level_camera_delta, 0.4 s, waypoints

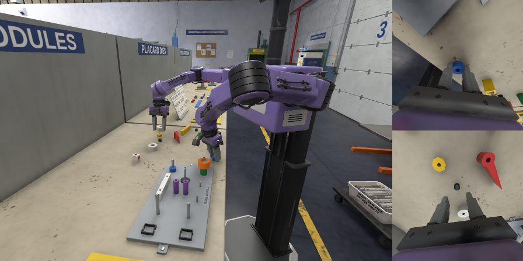R -193 370 1011, -3 99 -15, 98 0 -20, 41. L 96 427 811, 24 96 17, -55 0 83, 26. Base. Camera 1307, 1 35 94, 100 -2 0

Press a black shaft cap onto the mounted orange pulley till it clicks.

R500500500 L491433473500499500490 B500500500
